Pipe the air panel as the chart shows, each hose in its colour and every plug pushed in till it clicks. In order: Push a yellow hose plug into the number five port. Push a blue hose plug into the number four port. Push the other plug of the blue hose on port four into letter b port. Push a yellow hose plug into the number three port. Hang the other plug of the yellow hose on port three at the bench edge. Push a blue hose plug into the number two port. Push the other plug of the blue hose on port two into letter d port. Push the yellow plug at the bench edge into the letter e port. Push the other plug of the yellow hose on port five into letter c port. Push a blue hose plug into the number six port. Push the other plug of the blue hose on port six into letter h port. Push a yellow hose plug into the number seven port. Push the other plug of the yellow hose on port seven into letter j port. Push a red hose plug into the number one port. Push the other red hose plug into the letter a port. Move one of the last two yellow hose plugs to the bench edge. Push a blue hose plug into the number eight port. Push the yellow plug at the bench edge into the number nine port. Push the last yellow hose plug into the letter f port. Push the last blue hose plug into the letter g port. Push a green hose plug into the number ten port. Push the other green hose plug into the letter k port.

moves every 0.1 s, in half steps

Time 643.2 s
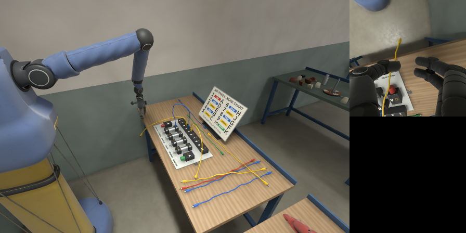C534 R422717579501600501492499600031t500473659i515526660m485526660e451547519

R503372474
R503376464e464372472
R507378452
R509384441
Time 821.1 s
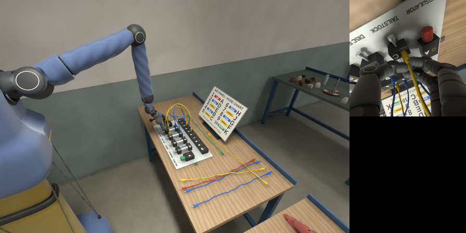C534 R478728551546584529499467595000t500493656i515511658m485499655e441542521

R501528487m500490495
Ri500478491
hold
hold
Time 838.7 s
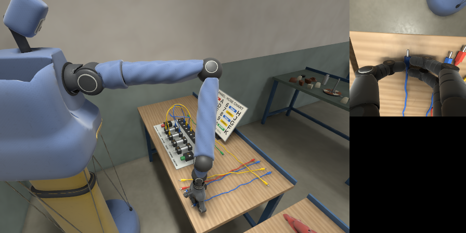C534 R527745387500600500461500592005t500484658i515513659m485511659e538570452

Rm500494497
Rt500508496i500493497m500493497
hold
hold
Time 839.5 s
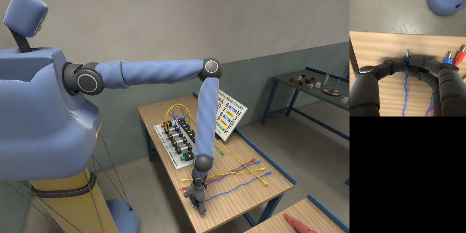C534 R527744387500600500461500592005t500484658i515513660m485510660e538570452

R490482498
R481462494
R470438488
R462422486
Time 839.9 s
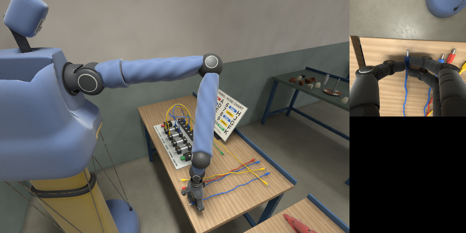C534 R523736385500600500461500592005t500484658i515513660m485510660e537565452

R461400486
R463382485
R472374490502496501500
R482374497501488503500e477402514
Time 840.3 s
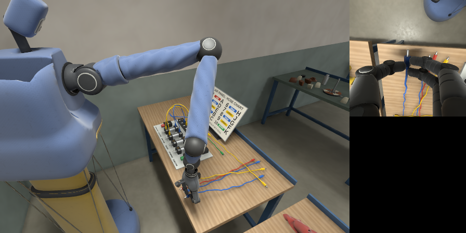C534 R517712383501600500459500591005t500484658i515513660m485510660e535549455

R494380500501470503500
R503386503501452503500
R508392506499440502500
R512398507499434502500
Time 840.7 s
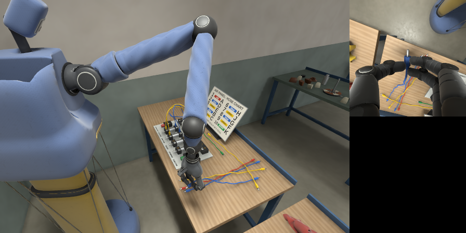C534 R518689384500600499430501572004t500484658i515513660m485510660e529529461

R511404509502430501500
R513408510502426501500
R514412508501426503500
R514412508501424503500
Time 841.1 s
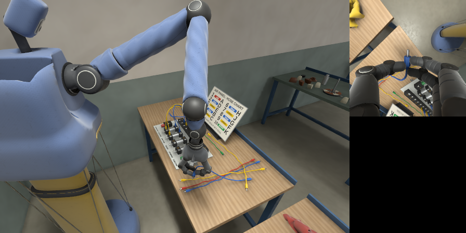C534 R521671386500600500404500527004t500484658i515513660m485510660e522516469

R515414506502422501500
R514416508502422501500
R514416508500422500500
R516416509500422500500
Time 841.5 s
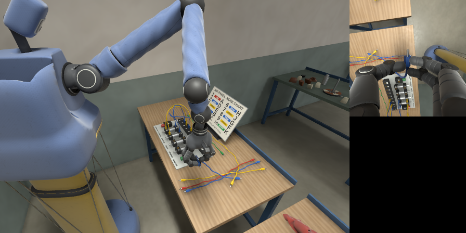C534 R525653387500600499404500471004t500484658i515513660m485510660e516507478

R515416506502422501500
R515414506502422501500e480482533
R512414507502422501500
R512412507500424500500
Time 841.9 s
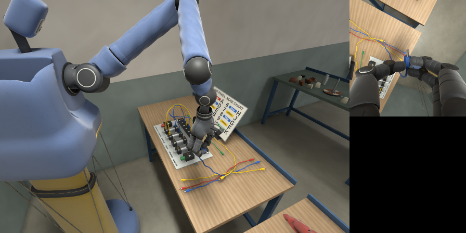C534 R528638389500600500430500429004t500484658i515513660m485510660e510501486

R513410505502426501500
R513406505501428503500
R511402505501432503500e479480519
R511402505502436501500e480480517
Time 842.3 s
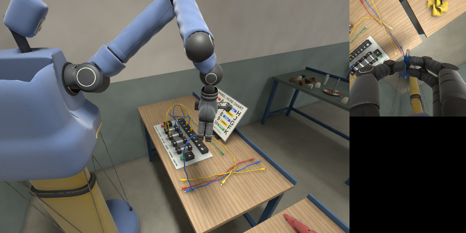C534 R531616390500600499480499402004t500484658i515513660m485510660e504496492

R509410504502448501500
R508422501502462501500
R504440500502478501500
R503456499500490500500
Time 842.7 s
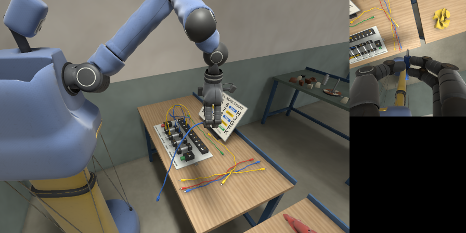C534 R533601391500600500505500400004t500484658i515513660m485510660e499490494

R501476498500498500500
hold
R498498499
hold
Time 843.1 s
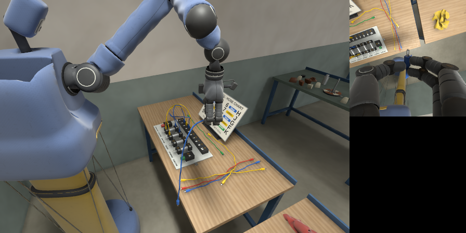C534 R533600391500600500505500400004t500484658i515513660m485510660e497489494

hold
hold
R494498498
hold
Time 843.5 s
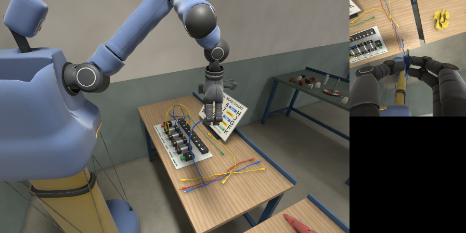C534 R533600391500600500505500400004t500484658i515513660m485510660e497489494

R495498496
hold
hold
hold
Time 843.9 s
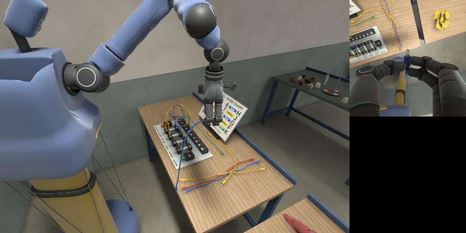C534 R533600391500600500505500400004t500484658i515513660m485510660e497489494

hold
hold
hold
hold
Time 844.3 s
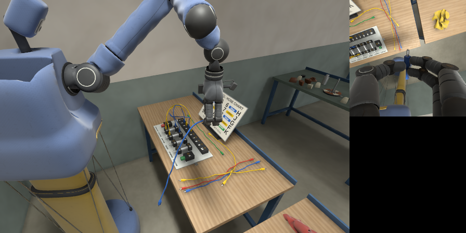C534 R533600391500600500505500400004t500484658i515513660m485510660e497489494

hold
hold
hold
hold
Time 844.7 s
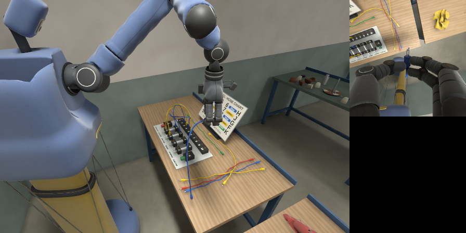C534 R533600391500600500505500400004t500484658i515513660m485510660e497489494

hold
hold
hold
hold
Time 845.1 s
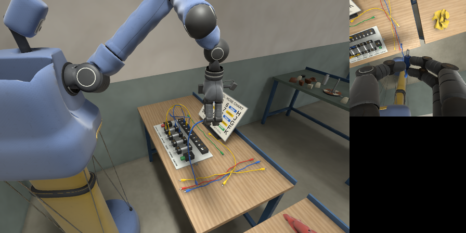C534 R533600391500600500505500400004t500484658i515513660m485510660e497489494

hold
hold
hold
hold
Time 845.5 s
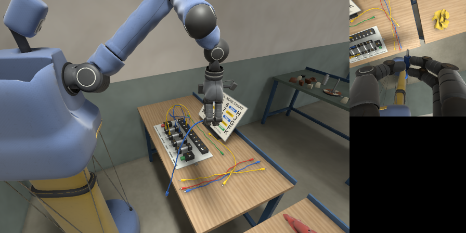C534 R533600391500600500505500400004t500484658i515513660m485510660e497489494

hold
hold
hold
hold
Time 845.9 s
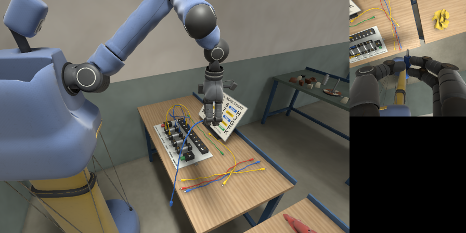C534 R533600391500600500505500400004t500484658i515513660m485510660e497489494

hold
hold
hold
hold
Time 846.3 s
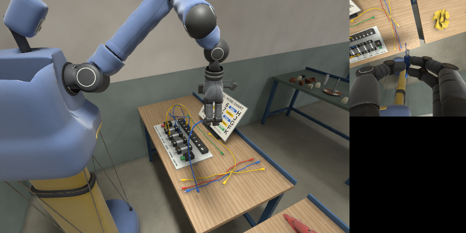C534 R533600391500600500505500400004t500484658i515513660m485510660e497489494

B501499500
B508496501
B518491502
B530486503
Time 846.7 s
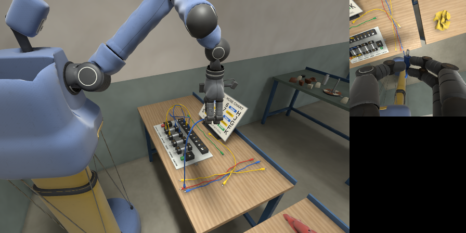C534 R535600395500600501506501400004t500484658i515513660m485510660e499489498

B540482504
B549478505
B555475506
B558473506
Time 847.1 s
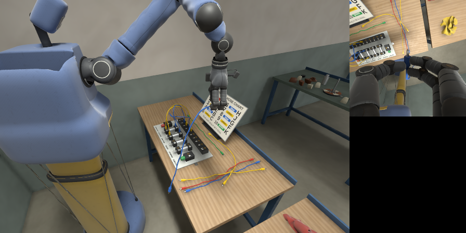C534 R544600421500600500507500400004t500484658i515513660m485510660e505489520

B558473507
R495496496 B555474507
B551477506
B544480505
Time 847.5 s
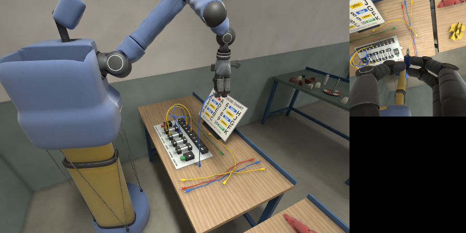C534 R554600448500600500509500400004t500484658i515513660m485510660e513489546

B534484504
B522489503
B511495501
hold
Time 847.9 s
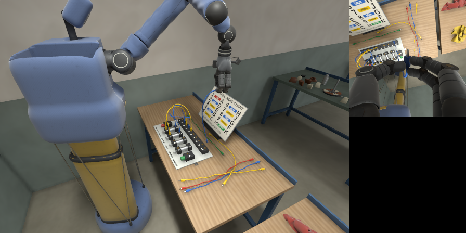C534 R557600457500600500509500400004t500484658i515513660m485510660e517489557

hold
hold
hold
hold
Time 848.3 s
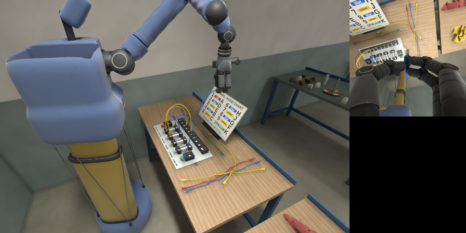C534 R556600456500600500509500400004t500484658i515513660m485510660e517489558

hold
hold
hold
hold
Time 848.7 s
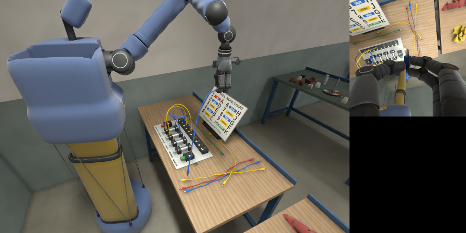C534 R557600457500600500509500400004t500484658i515513660m485510660e517489558

R499514497
R504536502
R511558505500496500500
R521574508500494500500
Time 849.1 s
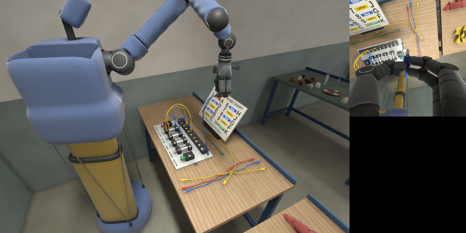C534 R558609457500600500511500401004t500484658i515513660m485510660e519492557

R538588513500492500500
R551596519500490500500e545556499
R561596524498486499500
R569592528499484497500
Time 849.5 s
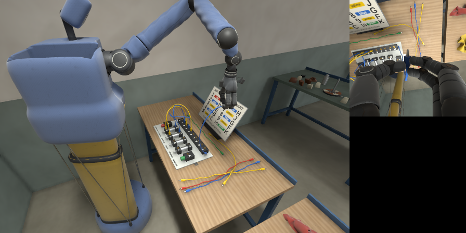C534 R568626461499600500518500402004t500484658i515513660m485510660e527502557

R573586532501484498500
R575584533501486498500
R580582533499486497500
R583580535499484497500
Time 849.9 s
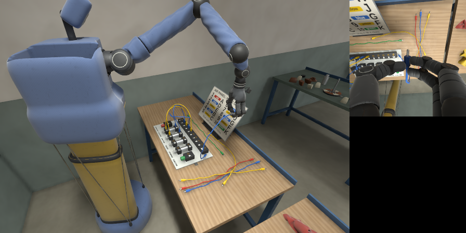C534 R586647469499600500529500404004t500484658i515513660m485510660e534510554

R583578535499484497500e537556482
R585578536500486496500e536558479
R585578536500490496500e536560475
R583578535501492498500
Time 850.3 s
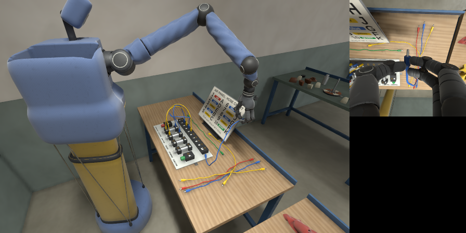C534 R604664477499600500538500407004t500484658i515513660m485510660e540521551

R583580535
R581582534
R580584533
R578586532
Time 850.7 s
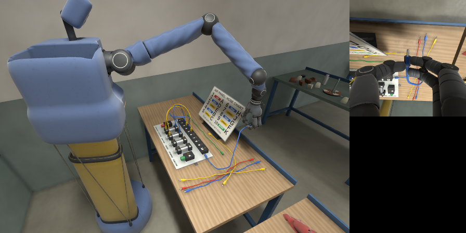C534 R619680483498600500539501408004t500484658i515513660m485510660e547533544

R576590531500500496500
R573592532
R571592531
R570592529
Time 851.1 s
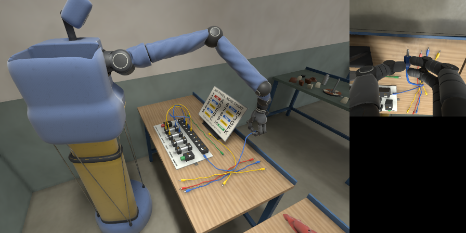C534 R637702491499600500539501408004t500484658i515513660m485510660e554548535

R569594528
R569596528
R570596531
R569592528
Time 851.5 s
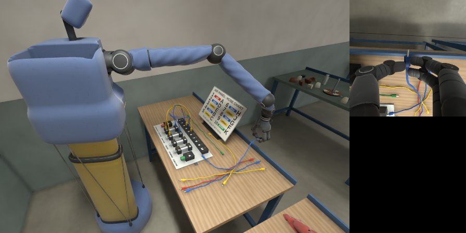C534 R652723497499600500539501408004t500484658i515513660m485510660e558570524

R562578529
R552562522
R537542520
R524526514
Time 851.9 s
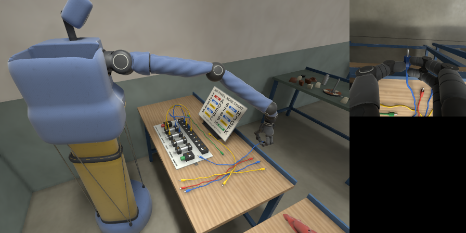C534 R662735501499600500539500408004t500484658i515513660m485510660e558595514

R511508510
R499500502501498498500
R494496504
hold
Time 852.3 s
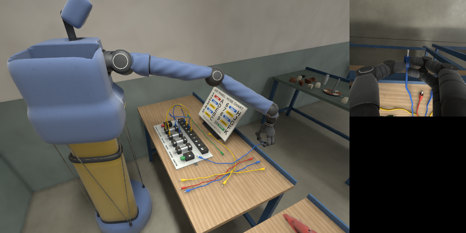C534 R664736501500600500539500408004t500484658i515513660m485510660e557602510

Ri500492497
Rt500504497i500497498m500498497
Rt500495500i500506499m500508499
Rt500489500i500512500m500515500
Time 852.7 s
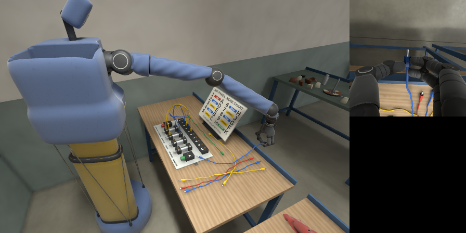C534 R664736501500600500539500408010t500482658i515515659m485514659e557602510

Rt500488501i500513501m500515501
Ri500508501
Rt500497500m500504500
hold
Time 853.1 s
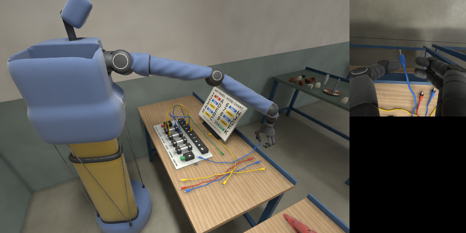C534 R664736501500600500539500408031t500472659i515525660m485526660e557602510

hold
Rt500501500
hold
hold
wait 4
